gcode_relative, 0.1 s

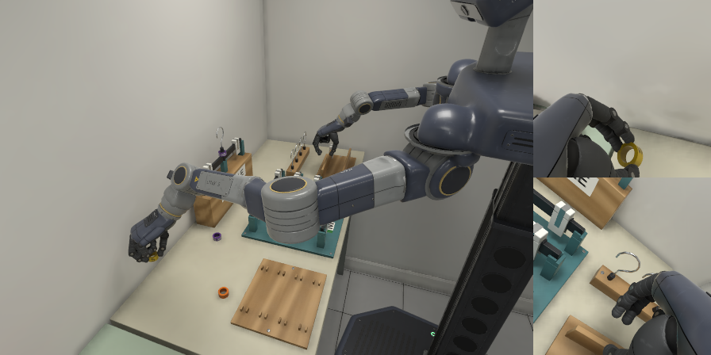R 483 -243 122, 0 0 -100, 98 20 0, 30, tips 15 24 124, 24 69 126, 6 69 126, -10 40 66, -21 39 59. L 640 498 124, 5 6 -100, -54 -84 -8, 20, tips 14 -27 124, 24 -63 126, 7 -62 125, -10 -40 60, -21 -40 55. Base. Camera 66 819 698, 47 -71 -52, -84 -53 -3

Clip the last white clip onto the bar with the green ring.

T1 G91 G1 X5.1 Y-22.2 Z-0.7 A0.0 B0.0 C0.0 S30.3
T2 G91 G1 X-7.2 Y-23.0 Z0.4 A0.1 B0.2 C-2.2 S5.2
T2 M100 (ring) 0.1 -0.4 -1.2
T2 M100 (little) -0.1 -0.6 -1.3
